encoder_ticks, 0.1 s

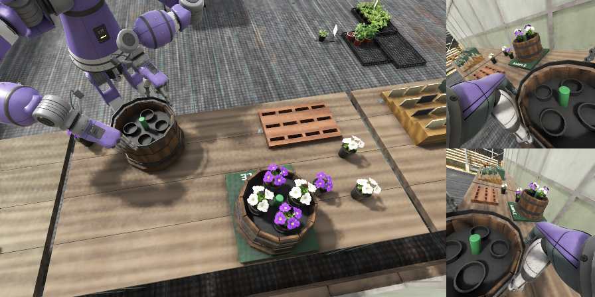R joints 78 66 -74 102 81 -45 20, 497 -234 183, -8 24 -97, 95 32 0, 60, tips 11 -4 124, 12 98 126, 6 44 68, -10 41 61. L joints 86 22 -91 119 33 -96 120, 426 -30 182, 9 -23 -97, -94 -35 0, 61, tips 9 5 124, 11 -98 125, 6 -44 68, -10 -41 61. Torso joints 511. Base. Camera 1052 -286 838, -37 35 -86, 72 69 -3
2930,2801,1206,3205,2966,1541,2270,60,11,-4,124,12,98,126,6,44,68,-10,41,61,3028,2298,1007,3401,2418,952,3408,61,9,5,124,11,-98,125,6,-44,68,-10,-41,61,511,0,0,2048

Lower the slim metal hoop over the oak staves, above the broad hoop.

2919,2796,1202,3204,2964,1553,2265,44,15,0,124,15,98,126,6,44,69,-10,41,61,3020,2293,1001,3394,2407,961,3408,46,15,1,126,15,-93,127,6,-44,68,-10,-41,61,511,0,0,2048
